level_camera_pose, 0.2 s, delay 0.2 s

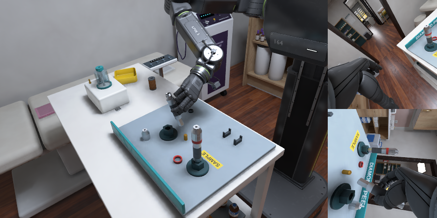R -7 415 583, -78 62 -11, 0 -18 -98, 18, tips 13 24 104, 19 55 105, 6 55 104, -9 35 47, -18 35 42. L 294 296 305, 0 100 0, 82 0 57, 81, tips 13 10 103, 18 -89 104, 3 -89 105, -11 -90 102, -24 -88 86. Base. Camera 540, -6 58 82, 99 10 0
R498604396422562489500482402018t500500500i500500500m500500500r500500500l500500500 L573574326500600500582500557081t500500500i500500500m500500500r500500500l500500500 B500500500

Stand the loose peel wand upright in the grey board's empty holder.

R491606398408536483518500402003t502521492i499490496m499491496
